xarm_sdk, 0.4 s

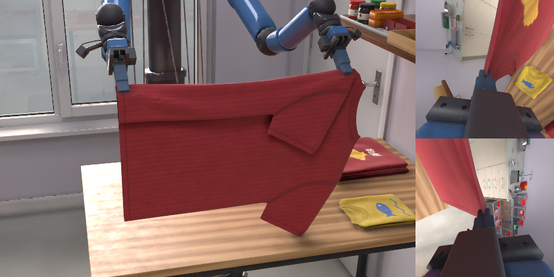R 825 -318 498, 75 0 -66, 66 -1 75, 4. L 829 303 499, 75 0 -66, -66 1 -75, 4. Base. Camera 2189 -512 944, -88 27 -39, 29 96 1
right.set_servo_cartesian([825.1, -317.7, 498.3, 131.7, -0.5, 89.6])
right.set_gripper_position(39)
left.set_servo_cartesian([828.5, 303.5, 499.4, -131.1, 0.3, -90.6])
left.set_gripper_position(37)
base.move(0.0, 0.0, 0.0)

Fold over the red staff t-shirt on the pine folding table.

right.set_servo_cartesian([786.4, -317.7, 463.6, 134.3, -0.2, 89.6])
right.set_gripper_position(12)
left.set_servo_cartesian([788.9, 303.7, 464.0, -134.0, 0.1, -90.6])
left.set_gripper_position(0)
base.move(0.0, 0.1, 0.0)
